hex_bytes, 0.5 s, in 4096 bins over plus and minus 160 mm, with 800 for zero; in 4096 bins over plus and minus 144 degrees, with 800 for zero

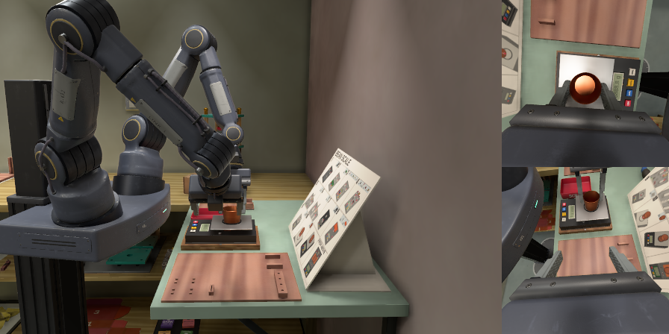R -76 285 919, -2 71 71, 100 0 3, 90. L -53 356 1149, 2 94 -34, -100 0 -3, 57. Base. Camera 443, 0 19 98, 100 -1 0

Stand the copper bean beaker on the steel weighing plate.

8008008008008008002DA80C8017E2800800800590800800800
